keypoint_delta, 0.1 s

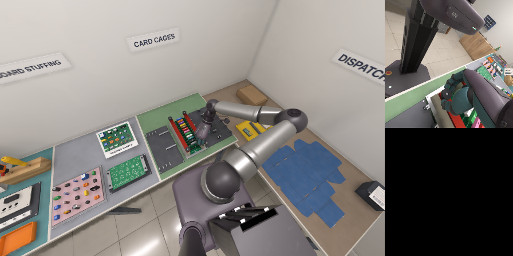R 69 724 378, 0 100 0, -49 0 -87, 26, tips 15 25 124, 24 66 125, 7 66 125, -10 40 66, -22 40 59. Base. Camera 823, 0 84 55, 100 0 0

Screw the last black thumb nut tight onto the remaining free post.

R500500500491500485509500516t501514497i499493498m499493498r500500499l500500499 B500500500
